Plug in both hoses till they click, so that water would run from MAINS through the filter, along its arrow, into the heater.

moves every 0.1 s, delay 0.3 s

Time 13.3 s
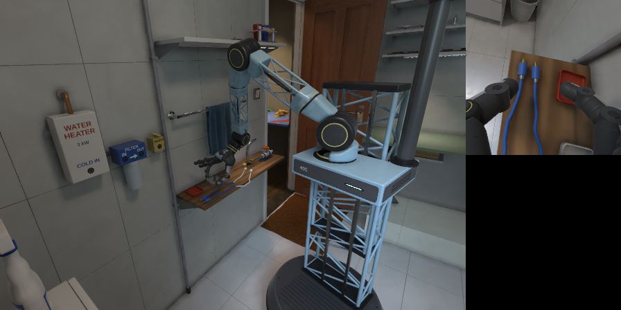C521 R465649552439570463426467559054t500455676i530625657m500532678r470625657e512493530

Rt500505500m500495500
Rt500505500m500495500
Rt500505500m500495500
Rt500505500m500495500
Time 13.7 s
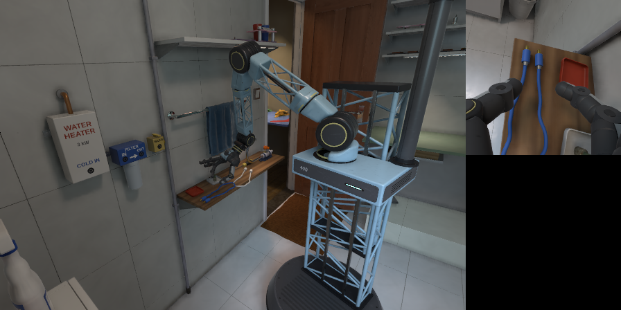C521 R470650555438570464427466560043t500460676i530625657m500526678r470625657e513496535

Rt500505500m500495500
Rt500505500m500495500
Rt500505500m500495500
Rt500505500m500495500
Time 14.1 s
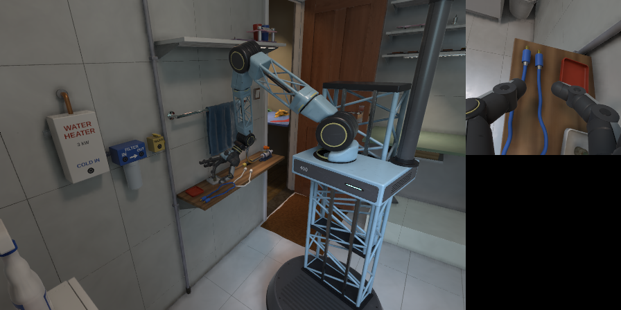C521 R470650555438570464427466560030t500466676i530625657m500520678r470625657e513496535

Rt500505500m500496500
Rt500505500
Rt500505500
Rt500505500
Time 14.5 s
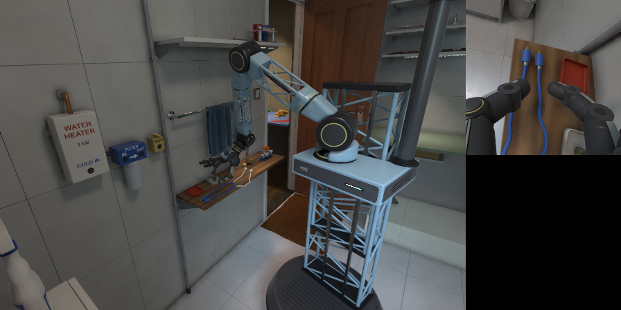C521 R470650555438570464427466559020t500471676i530625657m500515678r470625657e513496535

Rt500505500
Rt500505500
Rt500505500
Rt500505500
